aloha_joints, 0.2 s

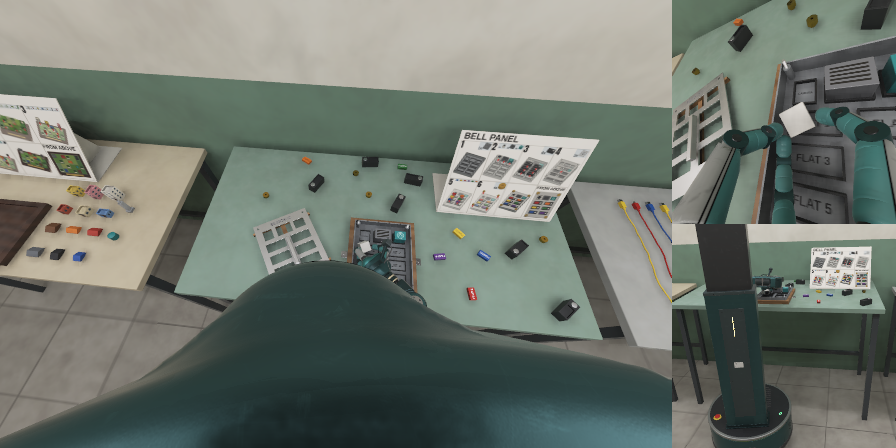R joints 66 -9 88 86 -98 57, 379 -126 901, 75 19 -63, -41 -62 -67, 31, tips 0 -10 153, 43 25 152, -9 5 153. Torso joints 788. Base. Head -7 62. Camera 94 -7 1664, 47 -5 -88, -12 -99 0
[1.147, -0.150, 1.543, 1.493, -1.713, 0.988, 0.21, 0.000, -0.010, 0.153, 0.043, 0.025, 0.152, -0.009, 0.005, 0.153, 0.788, 0.000, 0.000, 0.000, -0.117, 1.083]

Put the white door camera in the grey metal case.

[1.134, -0.140, 1.522, 1.494, -1.699, 0.976, 0.20, 0.000, -0.010, 0.153, 0.044, 0.025, 0.152, -0.009, 0.005, 0.153, 0.788, 0.000, 0.000, 0.000, -0.117, 1.083]
